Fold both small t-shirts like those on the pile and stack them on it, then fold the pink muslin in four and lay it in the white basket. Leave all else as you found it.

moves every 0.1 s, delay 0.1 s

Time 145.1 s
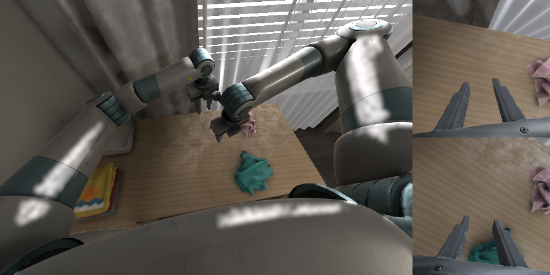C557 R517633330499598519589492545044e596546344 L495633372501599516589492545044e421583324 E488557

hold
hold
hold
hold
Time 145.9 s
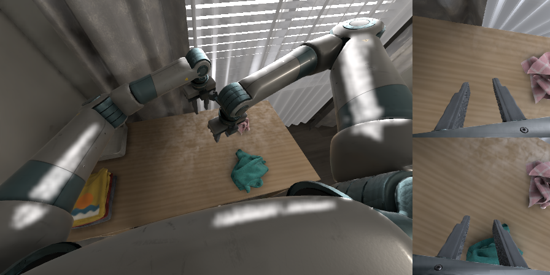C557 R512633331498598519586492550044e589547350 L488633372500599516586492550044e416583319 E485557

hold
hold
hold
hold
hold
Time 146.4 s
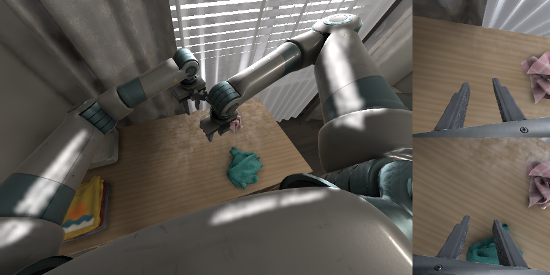C557 R508633332497598519584492554044e584547354 L481633371499599516584492554044e411583316 E483557

hold
R507500499499496500500 L502501495
R516502500498492499504 L506502491499500500500
R529505500497487498500 L511505485498499500500
R537506500496483497500 L516507481498499500503e507502501
R542507500495481497500 L517509479498499500500e507503501
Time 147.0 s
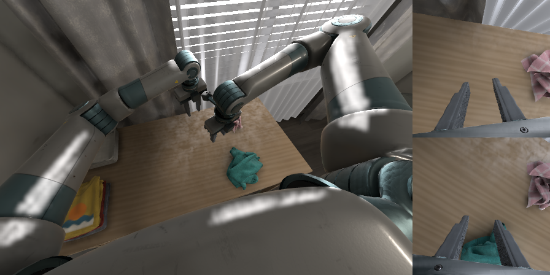C557 R513634332497599517579492561048e591547352 L483634369499599515583492554044e413584315 E483557

R542507499495480497506 L518509478498499500500e508503501
R540508498495480497500 L517508478497499499500e508501502
R538508498495479497500 L517508478e507496503
R536508497495479497500 L517509478497499500500e508496503
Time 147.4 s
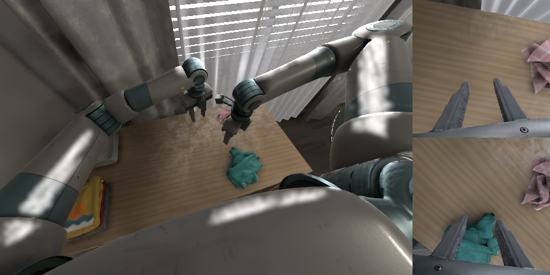C557 R529637332497600509560495580054e612547341 L490637361499599512583494556047e415584316 E483557

R535508496495479497506 L517509478497499500505e511502502
R533508495495479497500 L518509477
R532508494496479497500 L518508478498499499500
R530508493497479497500 L519509477498499499500
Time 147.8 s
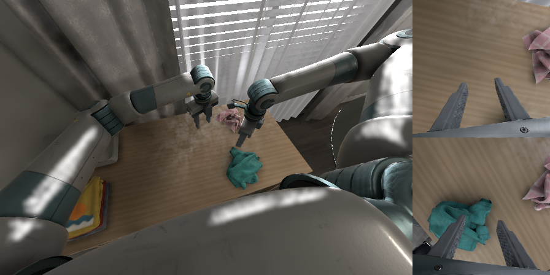C557 R541640331498600502537499593060e624547332 L496641354499600509582495557052e419586317 E483557

R530509493499479498500 L519510476497499499500
R529509492500478499500 L520510475497499500500e515504501
R529510491500478500500 L521510475497499500508e514497503
R527509490500478500500 L521510475497499500500e514497503
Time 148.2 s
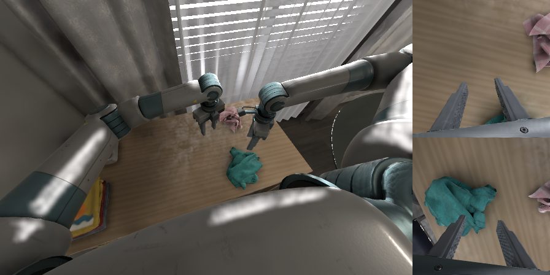C557 R550643329500600500516500599060e631549325 L502644347500600506581497558052e422588316 E483557

R525510489500479499500 L520510474497499500500
R523510488501479499500e520510474 L520510475497498499500e511504500
R521510488501479499500e519510474 L519510476497498499500e517511498
R517508489500482500500 L517508479
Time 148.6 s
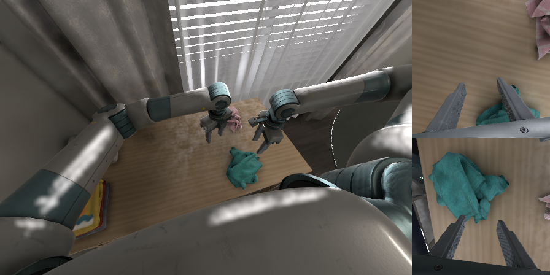C557 R559647326500600500489500599060e638551316 L509648339500600503580499559060e427588317 E483557

R512506490500486500500 L513506482498500500500
R506503494500492500500 L507503490499500500500
L503501495
R500499498
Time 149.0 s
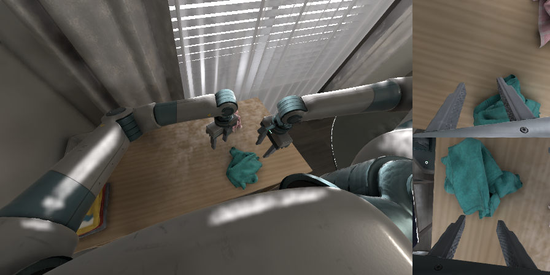C557 R564649323500600500471500596060e643554310 L514650333500600501580500560060e431592316 E483557

hold
hold
hold
hold
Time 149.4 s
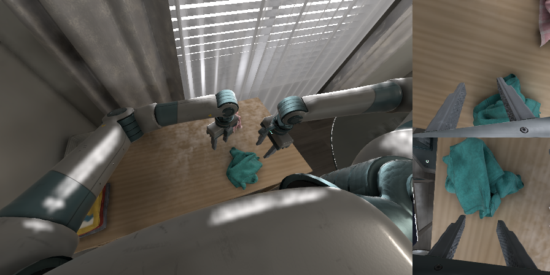C557 R564649323500600500471500596060e643554309 L514651332500600500580500560060e431592316 E483557

R500493505500501500500 L502502495500497500500
R500486513500503500504 L506505490500494500493
R501477523500505500500 L512510484500491500500
R502471529500506500500 L516513480500488500495
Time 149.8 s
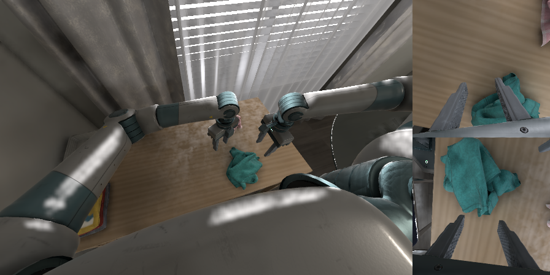C557 R565647326500600500472500596064e643553309 L516652331500600500577500564053e432593316 E483557

R503467534500507500500 L518515477500486500500
R503465535500507499506 L519516475500485500494
R502465536501507499500 L519516475500485500500
R502466534501507499500 L518516476500485500500
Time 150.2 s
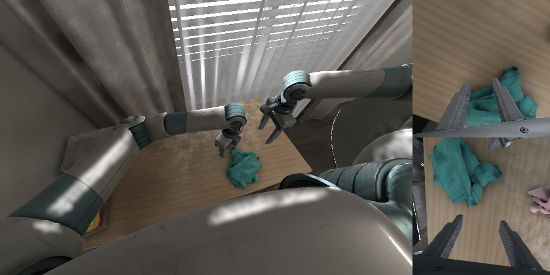C557 R566636338500600500480500598070e643550309 L522658323500600500565500576042e437598314 E483557

R502471529501506500500 L516513480500487499500
R502477522500504500500 L512510484500490499500
R500486513500502500500 L507505490
L503502495
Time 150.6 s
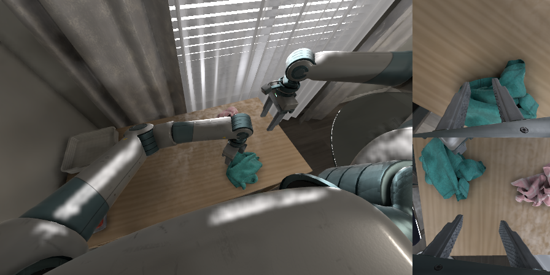C557 R567626348500600500487500599070e642546311 L528662316500600500553500585042e443605310 E483557

L500500498
hold
hold
L498499499500503500500
L497499500500508500500
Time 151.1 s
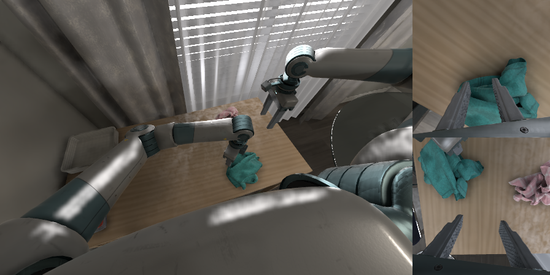C557 R567626349500600500487500599070e642546311 L528663316501600500553500585042e443605310 E483557

L495499501500514500500
L495498502500518500500
L494498502501520500500
L494498502501521500495
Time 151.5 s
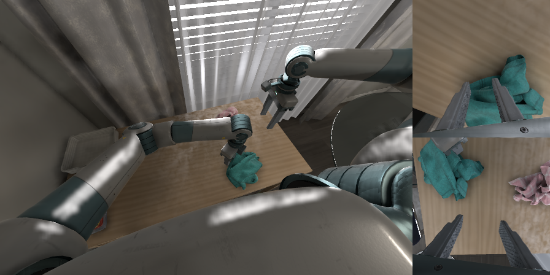C557 R567626349500600500487500599070e642546311 L527662317500600500566500575042e442603311 E483557

L494499502500522500500
L495498502500522500500
R500498499 L495499502500522500500
L495499501500521500500
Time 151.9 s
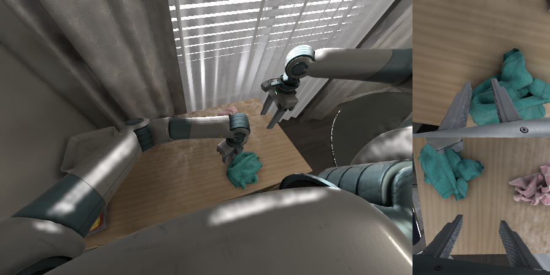C557 R567626349500600500487500599070e642546311 L525662318500600500584500555037e440600313 E483557

L495499501500521500500
L496499501500521500495
L497499501500522500500
L497498500500522500500
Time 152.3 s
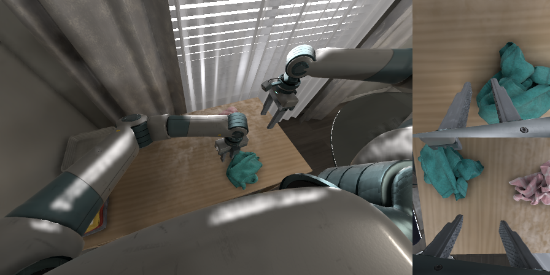C557 R567626349500600500487500599070e642546311 L524662319500600500595500532032e439597314 E483557

L497499500500522500500
L498499499500521500500
L499501500500521499500
L499504499500521498500
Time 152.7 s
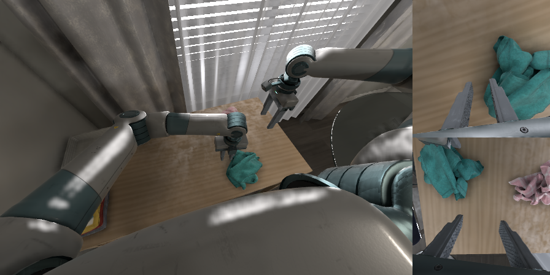C557 R567626349500600500487500599070e642546311 L523662319500600500600500502032e438593316 E483557

L499508499500521498500
L499512499500521497500
L499514499499522497500
L499515499499522497500
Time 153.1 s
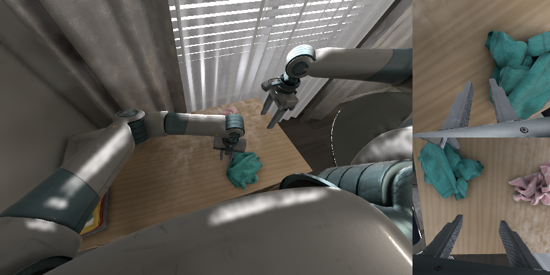C557 R567626349500600500487500599070e642546311 L523666319502600499598498480032e437593316 E483557

L500515498499521498500
L500515498500520498500
L502515498500517498500
L505515496500513498500
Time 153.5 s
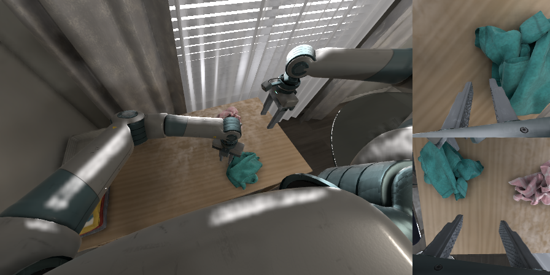C557 R567626349500600500487500599070e642546311 L523671319504600497589495456032e436594315 E483557

L512512492500508499500
L518508488
L519504487
L516501488
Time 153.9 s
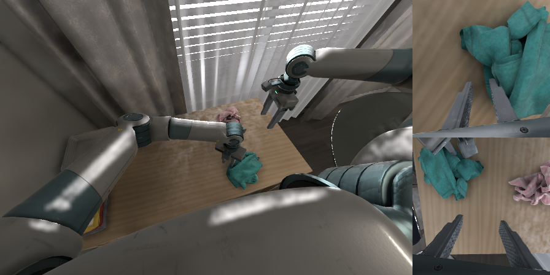C557 R567626349500600500487500599070e642546311 L527675316505600497585494447032e439596315 E483557

L510499492
hold
hold
hold
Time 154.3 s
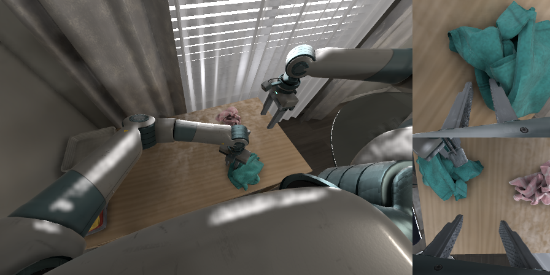C557 R567626349500600500487500599070e642546311 L531676314505600497585494447032e443597314 E483557

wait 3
L502500498500500499500
L505502496
L506505496
L504506497
L502505498
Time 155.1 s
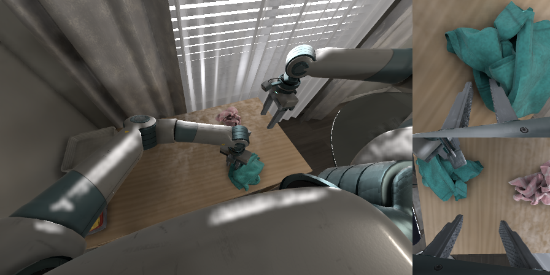C557 R567626349500600500487500599070e642546311 L532677313506600496585493447032e444598313 E483557

hold
hold
hold
hold
hold
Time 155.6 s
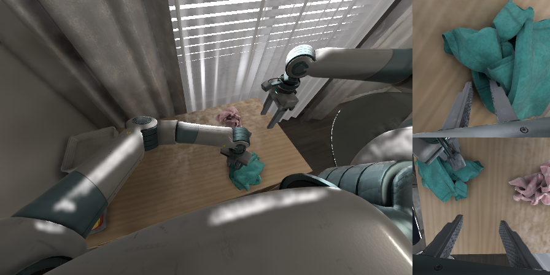C557 R567626349500600500487500599070e642546311 L533678313506600496585493447032e444599313 E483557

L499499499
L499500499
hold
L499501499
L500501499
hold
L500500499
L499501499
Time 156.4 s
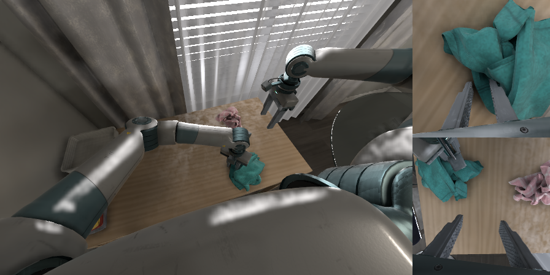C557 R567626349500600500487500599070e642546311 L533679313506600496585493447032e444599313 E483557

hold
L500501498500500500496
L501500498
L502500498500500500492
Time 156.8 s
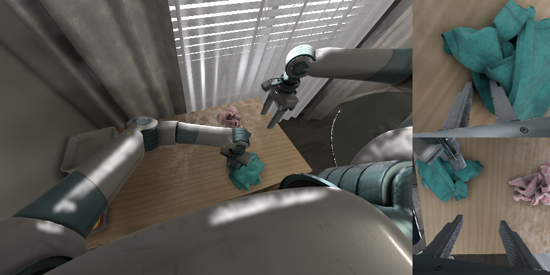C557 R567626349500600500487500599070e642546311 L533679313506600496585493447032e445599313 E483557

L502500497
L502500497500500500488
L502500497
L501500498500500500494
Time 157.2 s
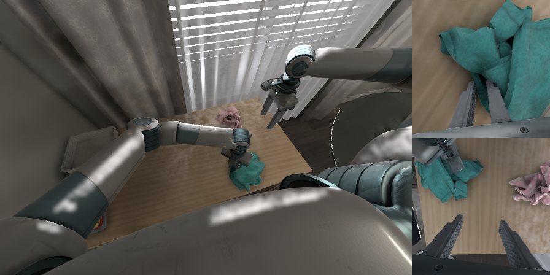C557 R567626349500600500487500599070e642546311 L534679312506600496585493447020e445599313 E483557

L502500498
L501501498500500500496
L502501497
L501501498500500500497
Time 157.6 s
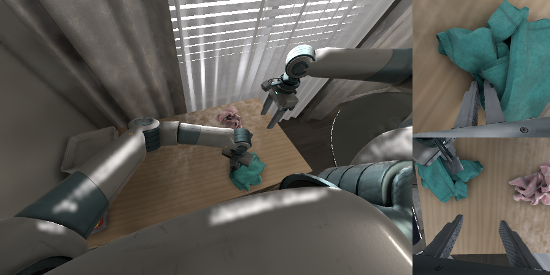C557 R567626349500600500487500599070e642546311 L535679312507600496585492447011e446600313 E483557

L502501497
hold
hold
hold
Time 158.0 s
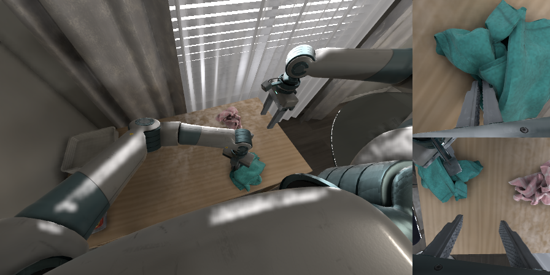C557 R567626349500600500487500599070e642546311 L536679312507600496585492447007e447600313 E483557

hold
L499502499
hold
hold
hold
L499501499
hold
hold
L500502499
hold
hold
L499501499
hold
hold
L499502499
hold
hold
hold
L499501499
hold
L499502499
hold
hold
L499501499
hold
L499502499
hold
hold
hold
L499501499
hold
L499502499
hold
hold
hold
L499501499
hold
L499502499
hold
hold
hold
L499501499
hold
L499502499
hold
hold
hold
L499501499
hold
hold
L499502499
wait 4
L498500499
L498499500
L497497500
L496496501
